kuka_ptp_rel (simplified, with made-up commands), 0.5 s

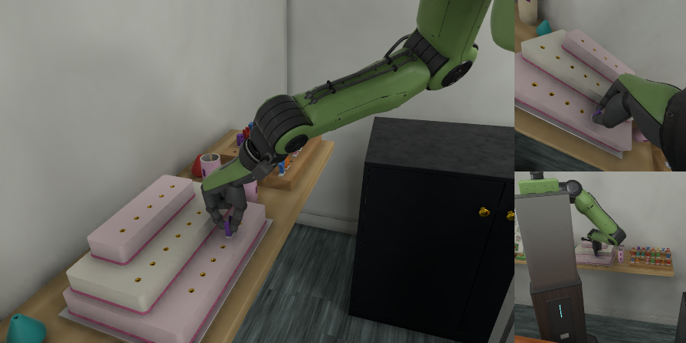R joints -32 37 118 -59 60, 316 -351 78, 0 1 -100, 85 -53 -1, 0, tips 15 36 125, 16 57 126, 6 44 64, -10 42 58. Torso joints 844. Base. Camera 328 193 478, -11 -87 -48, -99 15 -4

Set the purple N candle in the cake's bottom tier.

GRIP(10.2)
SET_thumb({thumb_x -0.5, thumb_y -7.3, thumb_z 0.6})
SET_index({index_x -0.9, index_y 9.1, index_z 0.5})
SET_middle({middle_x 0.0, middle_y -1.5, middle_z 3.2})
SET_ring({ring_x 0.0, ring_y -0.6, ring_z 3.7})
